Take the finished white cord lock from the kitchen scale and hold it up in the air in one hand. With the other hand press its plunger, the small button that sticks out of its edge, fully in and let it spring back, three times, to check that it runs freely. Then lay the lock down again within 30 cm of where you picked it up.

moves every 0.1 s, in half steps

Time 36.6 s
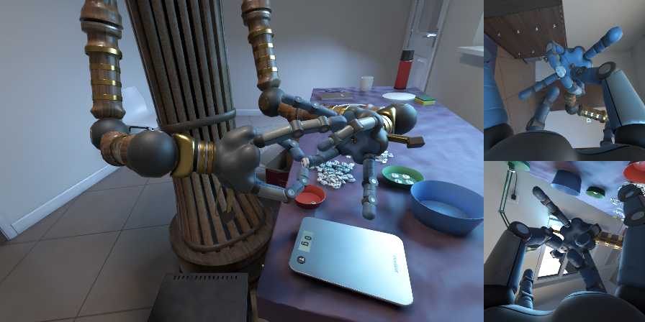C528 R523559347595528516497458591018t500482663i615500677m500520664r385500677e390556414 L533555355414501449530421447035t500528679i646500657m500473679r354500658e522557467

R522520500480494532500i501500500e481468427 L563484568
R522520500480494532500i502500499r498500499e485464421 L558480572
R520520500480494532500 L556478575
R518522500482492533500i502500499r497500499 L550478578
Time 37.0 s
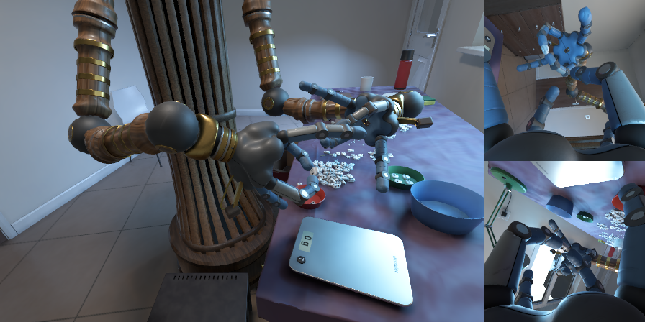C528 R528564347584552514501472596018t500482663i617500677m500520664r384500677e387549399 L546551370414501449530421447035t500528679i646500657m500473679r354500658e525558472

R518522500483492530500i502500499m501494496 L540476572e517504523
R515522499484492527500i502500499r498500499 L529480557e521504526
R513522500486492527500i502500499r498500499 L521484545e521504526
R513522500485492529500t500503498i502500499 L517486536e519502522
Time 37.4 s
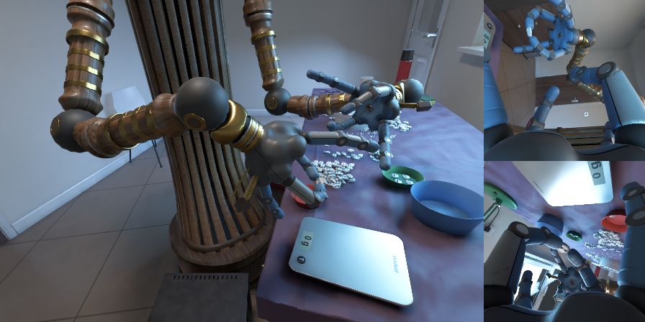C528 R531570346570570512499484599018t500482663i619500676m501520664r381500676e391541385 L553547383414501449530421447035t500528679i646500657m500473679r354500658e529559478

R516526501484490532500 L513490527e514500516
R516528501485488534500 L505494515e510500506
R513530500487486533500
R513530498487486533500
